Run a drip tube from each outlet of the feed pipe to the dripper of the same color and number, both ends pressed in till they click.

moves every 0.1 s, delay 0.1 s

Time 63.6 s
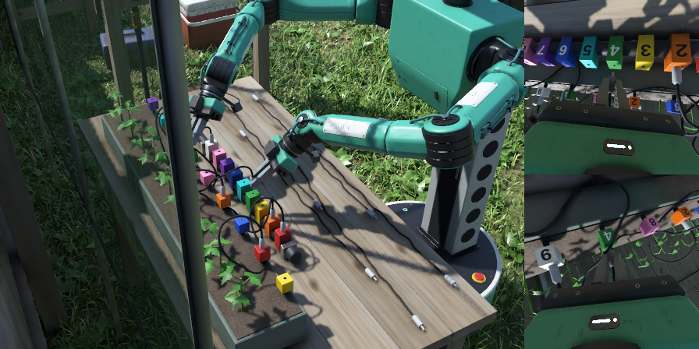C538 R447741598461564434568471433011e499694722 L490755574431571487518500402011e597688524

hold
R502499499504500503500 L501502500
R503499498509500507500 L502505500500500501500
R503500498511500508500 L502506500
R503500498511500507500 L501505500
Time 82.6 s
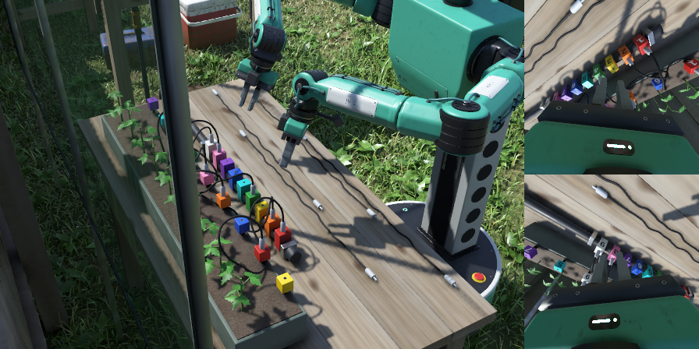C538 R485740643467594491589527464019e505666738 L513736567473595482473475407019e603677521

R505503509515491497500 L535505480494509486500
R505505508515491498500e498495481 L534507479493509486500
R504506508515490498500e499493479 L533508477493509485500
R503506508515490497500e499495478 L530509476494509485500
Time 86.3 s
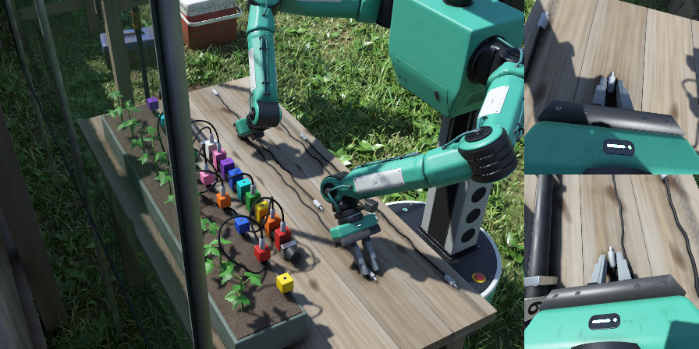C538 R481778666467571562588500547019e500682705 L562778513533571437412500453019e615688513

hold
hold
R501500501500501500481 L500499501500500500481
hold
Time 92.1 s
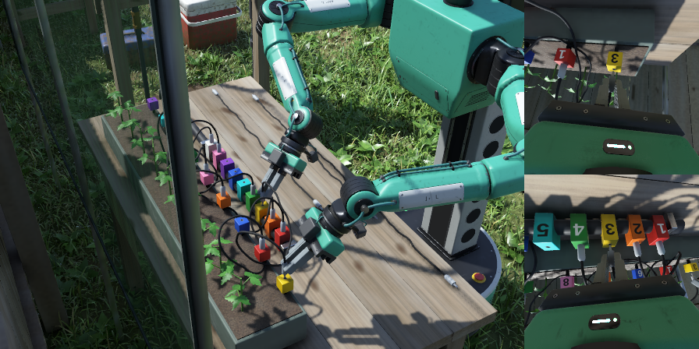C538 R497758562450571451570500429011e507686674 L508739481432571481527500404011e638690505

R501507501500500499500 L501507502501500499500
R500511501501500499500 L500511502501500498500
R500517501503500497500e503508493 L500517501501500497500
R500521501504500496500e503509493 L499523501501500495500e488505502
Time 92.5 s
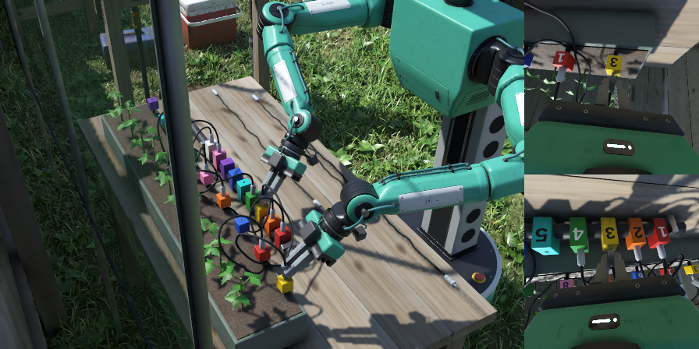C538 R497761562450571450570500429011e507688674 L509741481432571481528501404011e638691505

R500523501e502512495 L499525501502500495500
R500523501e502510495 L499527501
R500524501504499496500e502509495 L499528501
L499523501
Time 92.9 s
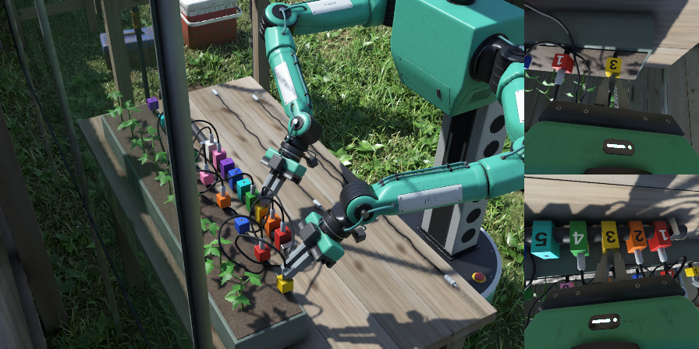C538 R497762562450571450570500429011e508689672 L509743481432571480528500404011e636692506

R500517501503500497500 L500516501502501496500
R501509502502500498500 L500509502501501497500
R501503502501500500500 L500502502500500499500
R501497502500500500500 L501496502500500500500
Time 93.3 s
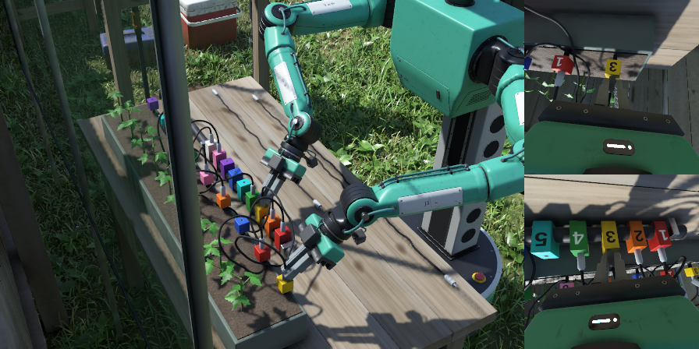C538 R497762562450571450570499429011e508689673 L509743481432571481528501404011e637693506

R501496502 L501495502
hold
hold
R501496502499500501510 L500495502499500501510
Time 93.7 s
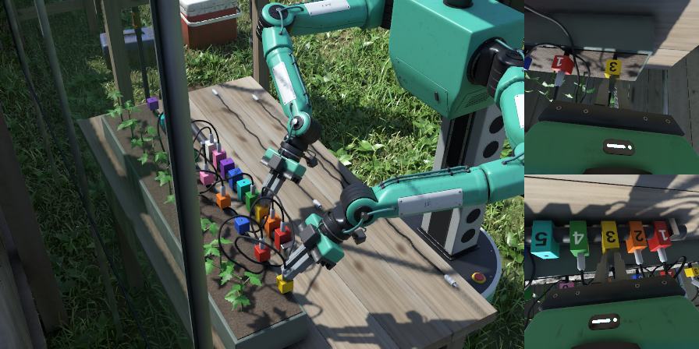C538 R497762562450571450570500429011e507688674 L509743481432571481528501404011e638692505

R501496502499500501508 L501495502499500501508
hold
R501500502
R504498505 L505500503
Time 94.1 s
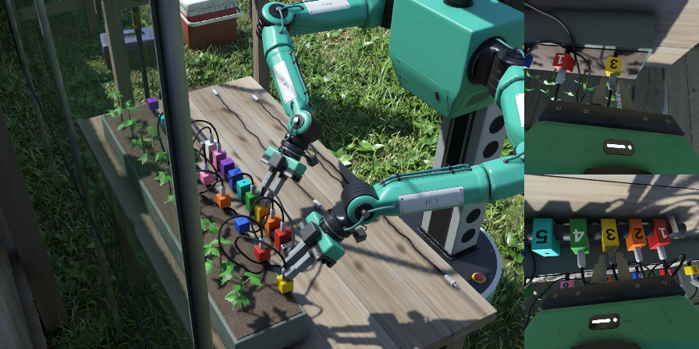C538 R497761562450570450570500429019e507688674 L509742481432570481528500404019e639692505

R510492513 L514496506
R515482523502499500500e496482512 L524491512499501498500e519494498
R517471532506497499500e496469518 L531487518498504495500e523490497
R514466539510494499500e496464524 L532487525497506491500
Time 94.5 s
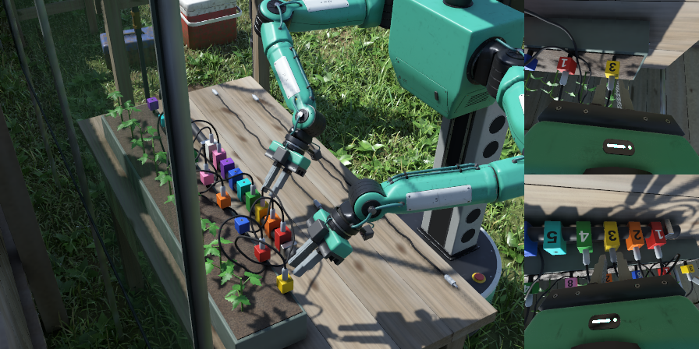C538 R501757567450571450571500429019e506684678 L514741483432571481527500404019e645690504

R507468544513492498500e496465531 L530490531495508487500
R499475549515492498500e497467535 L526492536494510485500
R494482553516491498500 L523494540495510485500
R491488556516491497500 L521497542495510485500
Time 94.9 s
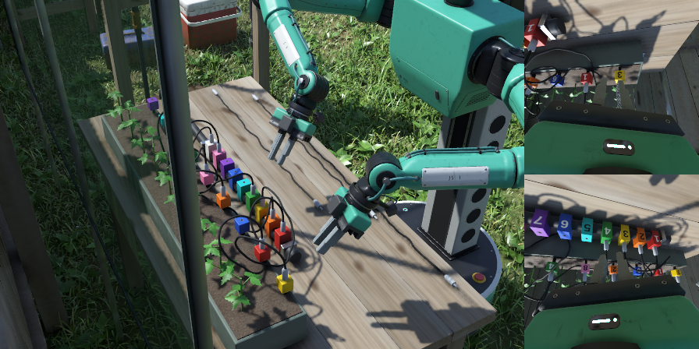C538 R504743588458581461579512440019e504665696 L529736497445582482513487402019e653685504

R489492557516491497500e499485540 L518499543494510485500
R487496557517490498500e500487538 L514500544494510485500
R485498557517490498500e501491536 L511502544494511484500
R483500557516491498500e501496536 L508502543494511484500
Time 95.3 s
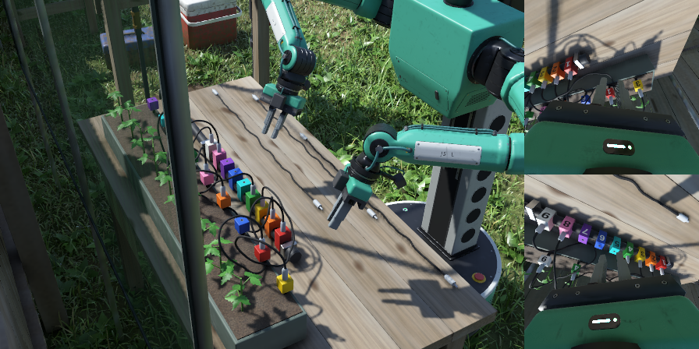C538 R501740610465590474587520454019e504660710 L536735513459589482497478402019e651682504

R482502556516491498500e502498534 L506504542495510485500
R481503556517491498500e503498530 L504504541494510485500
R481504555517491498500e503500529 L502505540494510485500
R481505555516491497500e503502528 L500506540494510485500
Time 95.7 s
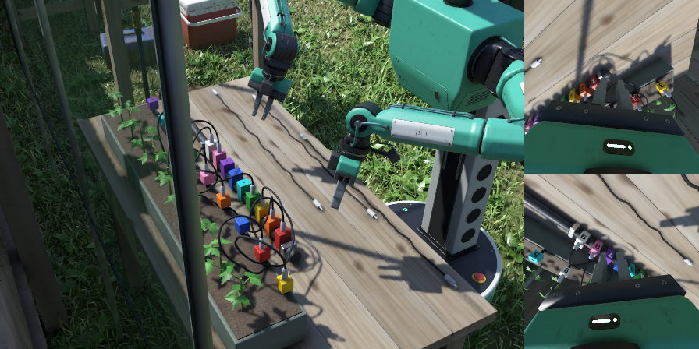C538 R493741634471595491593526473019e506658726 L539737531477595478475472407019e638677507

R481505555516491498500e504502525 L498506538494510485500
R480505555517491498500e504502523 L496507538494510485500
R480506554517491498500e502511524 L495508537494510485500
R480507552516491498500e501516524 L495509536495510485500
